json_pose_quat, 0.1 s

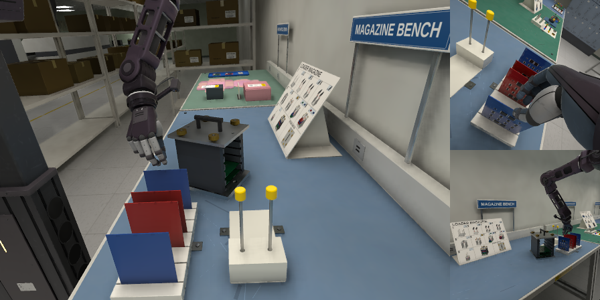R -145 -449 165, 0 -22 -98, -100 0 0, 13, tips 13 27 104, 20 52 105, 5 52 105, -9 34 55, -18 33 50. Base. Camera -647 -610 415, 90 3 -43, 1 -100 -6
{"arm": {"position": [-0.145, -0.449, 0.165], "rotation": [0.076, 0.704, -0.702, 0.078], "gripper": 0.013, "thumb": [0.013, 0.027, 0.104], "index": [0.020, 0.052, 0.105], "middle": [0.005, 0.052, 0.105], "ring": [-0.009, 0.034, 0.055], "little": [-0.018, 0.033, 0.050]}, "base": [0.000, 0.000, 0.000]}

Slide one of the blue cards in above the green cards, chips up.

{"arm": {"position": [-0.145, -0.449, 0.145], "rotation": [0.075, 0.704, -0.702, 0.073], "thumb": [0.012, 0.027, 0.105]}}
